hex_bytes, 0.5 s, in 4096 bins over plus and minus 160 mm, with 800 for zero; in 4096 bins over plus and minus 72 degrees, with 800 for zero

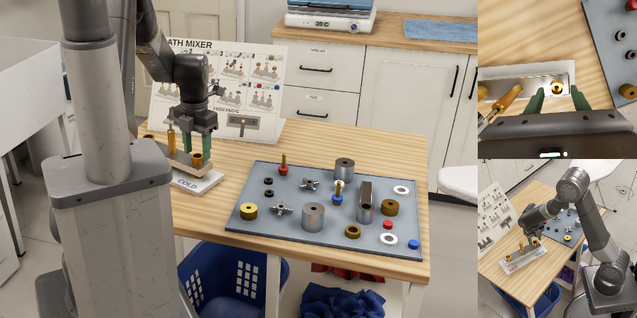R -111 644 1130, 0 100 0, 81 0 -59, 52. Base. Camera 737, 0 51 86, 100 0 0

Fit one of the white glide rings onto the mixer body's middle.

821A236667FF7FE80F863800800800
